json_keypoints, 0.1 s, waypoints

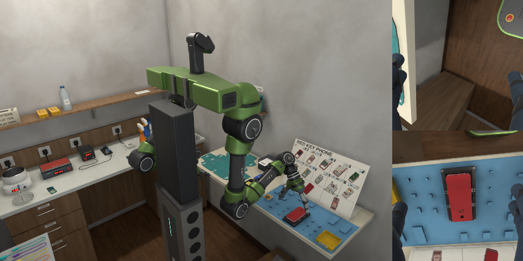R 373 -289 1019, 1 -1 -100, -3 100 -1, 126, tips 0 -75 145, 12 74 147, -12 74 146. L 160 232 951, 45 6 -89, -88 -13 -45, 126, tips 0 75 145, 12 -74 147, -12 -74 147. Base. Camera -588 -930 1931, 49 77 -41, 83 -56 -6
{"right": {"points": [372.6, -287.2, 1139.4, 375.7, -361.6, 1020.2, 371.1, -215.6, 1018.5], "thumb": [0.0, -75.1, 145.2], "index": [11.5, 74.0, 146.7], "middle": [-11.5, 73.8, 146.1]}, "left": {"points": [106.0, 224.2, 1057.9, 95.2, 222.8, 917.9, 224.2, 241.1, 984.0], "thumb": [0.0, 75.2, 145.4], "index": [11.5, -74.1, 146.5], "middle": [-11.5, -74.1, 146.5]}, "base": [0.0, 0.0, 0.000]}

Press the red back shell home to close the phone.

{"right": {"points": [336.7, -287.3, 1152.1, 339.3, -361.6, 1032.9, 334.7, -215.6, 1031.3], "thumb": [0.0, -75.0, 145.2], "index": [11.5, 73.7, 146.1], "middle": [-11.5, 73.7, 146.2]}, "left": {"points": [106.3, 224.0, 1057.8, 95.4, 222.7, 917.7, 224.4, 241.0, 983.7]}, "base": [-0.6, -0.3, 0.000]}
